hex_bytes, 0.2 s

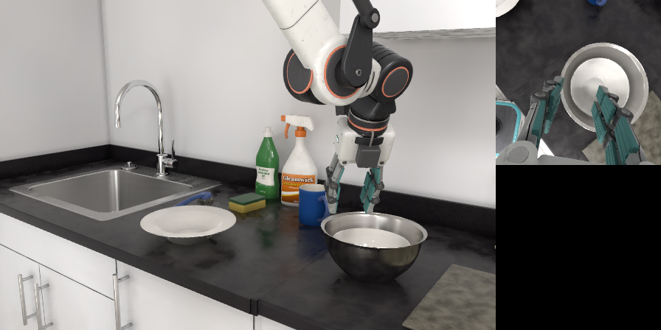R 187 237 803, -3 90 44, 100 2 4, 53. Camera 412, 0 22 98, 100 0 0

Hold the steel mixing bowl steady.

8057F86818008008004FE
